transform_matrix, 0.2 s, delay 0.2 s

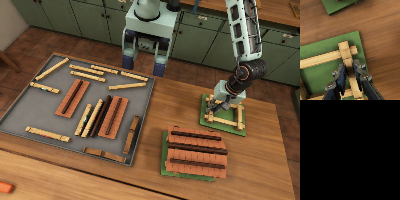R 463 437 49, 1 0 -100, -2 -100 0, 19. Base. Camera 847 174 671, -49 -5 -87, -23 97 8
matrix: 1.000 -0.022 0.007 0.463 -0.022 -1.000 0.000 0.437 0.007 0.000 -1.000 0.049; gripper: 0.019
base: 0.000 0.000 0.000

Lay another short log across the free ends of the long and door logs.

gripper: 0.034
